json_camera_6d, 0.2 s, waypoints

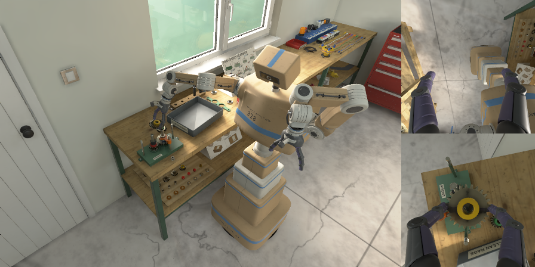R -262 -64 1522, -38 81 45, -47 -59 66, 76, tips 0 -47 146, 0 45 147. L 361 103 1070, 0 75 66, -68 -49 55, 126, tips 0 75 146, 0 -74 147. Base. Camera 1151, 0 -75 -66
{"right": {"position": [-0.262, -0.064, 1.522], "rotation": [-0.796, -0.042, -0.604, -0.470, -0.586, 0.660], "gripper": 0.076, "thumb": [0.000, -0.047, 0.146], "index": [0.000, 0.045, 0.147]}, "left": {"position": [0.361, 0.103, 1.070], "rotation": [-0.734, 0.449, -0.510, -0.679, -0.488, 0.548], "gripper": 0.126, "thumb": [0.000, 0.075, 0.146], "index": [0.000, -0.074, 0.147]}, "base": [0.000, 0.000, 0.000]}

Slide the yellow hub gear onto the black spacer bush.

{"right": {"position": [-0.261, -0.065, 1.521], "rotation": [-0.796, -0.043, -0.604, -0.470, -0.586, 0.660], "gripper": 0.061, "thumb": [0.000, -0.009, 0.137], "index": [0.000, -0.012, 0.125]}, "left": {"position": [0.361, 0.103, 1.070], "rotation": [-0.734, 0.450, -0.509, -0.679, -0.489, 0.547], "gripper": 0.126, "thumb": [0.000, 0.075, 0.146], "index": [0.000, -0.074, 0.147]}, "base": [0.000, 0.000, 0.000]}
